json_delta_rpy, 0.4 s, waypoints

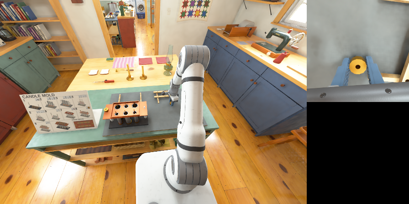R 578 -92 30, 0 0 -100, 98 18 0, 30. Base. Head -7 49. Camera 1 141 739, 65 -8 -75, -12 -99 0

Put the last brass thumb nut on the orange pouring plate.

{"arm": {"position": {"x": -1.5, "y": 2.2, "z": 19.7}, "rotation": {"roll": 0.0, "pitch": 0.0, "yaw": 1.0}, "grip": 0.17}, "base": {"forward": 0.1, "left": 0.0, "turn_left": 0.0}, "head": {"pan": 0.1, "tilt": 0.0}}
